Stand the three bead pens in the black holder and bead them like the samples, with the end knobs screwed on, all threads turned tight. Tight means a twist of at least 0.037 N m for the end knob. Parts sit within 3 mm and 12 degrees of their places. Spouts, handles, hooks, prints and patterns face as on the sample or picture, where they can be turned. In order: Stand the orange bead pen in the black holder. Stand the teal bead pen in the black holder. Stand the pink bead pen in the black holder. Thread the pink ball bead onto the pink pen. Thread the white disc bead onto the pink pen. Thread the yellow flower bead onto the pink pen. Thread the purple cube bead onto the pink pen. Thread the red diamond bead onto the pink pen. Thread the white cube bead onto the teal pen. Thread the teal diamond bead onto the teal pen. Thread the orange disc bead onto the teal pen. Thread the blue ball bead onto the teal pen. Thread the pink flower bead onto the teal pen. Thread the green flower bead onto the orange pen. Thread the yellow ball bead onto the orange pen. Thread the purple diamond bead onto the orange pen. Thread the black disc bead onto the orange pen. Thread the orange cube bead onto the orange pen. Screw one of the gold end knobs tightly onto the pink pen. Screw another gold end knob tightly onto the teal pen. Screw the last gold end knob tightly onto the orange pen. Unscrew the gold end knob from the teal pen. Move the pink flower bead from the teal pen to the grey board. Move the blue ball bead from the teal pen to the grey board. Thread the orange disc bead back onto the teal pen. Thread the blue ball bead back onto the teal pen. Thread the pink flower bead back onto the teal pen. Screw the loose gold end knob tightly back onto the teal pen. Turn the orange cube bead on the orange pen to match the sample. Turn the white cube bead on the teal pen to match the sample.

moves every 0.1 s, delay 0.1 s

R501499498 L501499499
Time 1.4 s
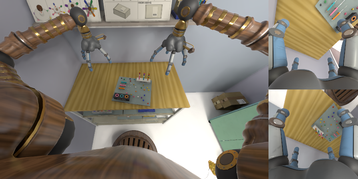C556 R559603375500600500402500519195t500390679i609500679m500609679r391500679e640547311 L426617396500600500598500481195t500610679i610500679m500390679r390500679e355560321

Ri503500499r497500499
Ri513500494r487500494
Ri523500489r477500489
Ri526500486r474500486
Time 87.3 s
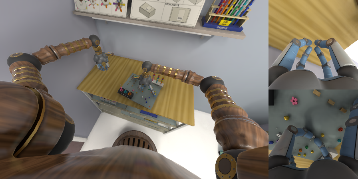C557 R525689378500600500575500566010t500486663i643500661m500515663r354500657e612603323 L425662419500600500587500451019t500520679i520500679m500481679r481500679e367574333

Rt500505500m500494500
Rt500501499m500498499
R500498498t500502497i502500499m500496496r504500503
R498489498i499500501r506500505e497493505
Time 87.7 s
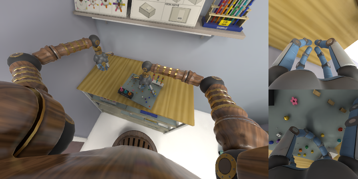C556 R525688378500600500575500566005t500488664i642500661m500513665r354500657e612603323 L425662419500600500587500451019t500520679i520500679m500481679r481500679e367574333

R494476497500499500500i498500502r507500506e496487508
R484464494500498500500i496500503r508500506e492483511
R474457491500498500500r508500506e485481515
R467455490500497500500e478482517
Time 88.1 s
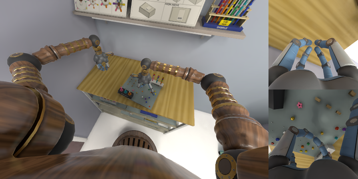C557 R520677377500600500574500567006t500488663i639500663m500513663r362500664e610596327 L425662419500600500587500451019t500520679i520500679m500481679r481500679e367574333

R463457489500497500500i496500503r504500503e475482517
R460460489500497500500i495500504r503500502e470481518
R458465488500496500500e467483517
R455470486500496500500e462486516
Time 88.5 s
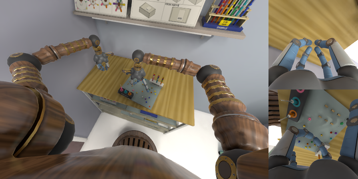C557 R503658372500600500571500571006t500488663i635500666m500513663r367500668e598587334 L425662419500600500587499451019t500520679i520500679m500481679r481500679e367574333

R452476485500496500500e459490514
R451485485500496500500i501500499e455493512
R452494486500496500500e456497509
R462498489500497501500e464498506
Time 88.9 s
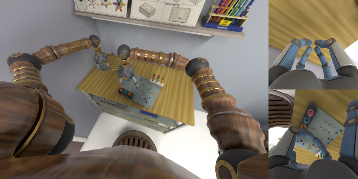C557 R481650366501600500566499575006t500488663i634500667m500513663r368500668e579584340 L425662419500600500587500451019t500520679i520500679m500481679r481500679e367574333

R475499492500498501500i499500501
R489499495
hold
Ri501500499
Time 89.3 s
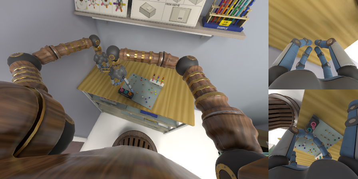C557 R471650363501600500564500577006t500487663i634500668m500513663r368500668e573583340 L426662419500600500587500451019t500520679i520500679m500481679r481500679e368574333

hold
R500501499
R501507500i499500500
R502513501
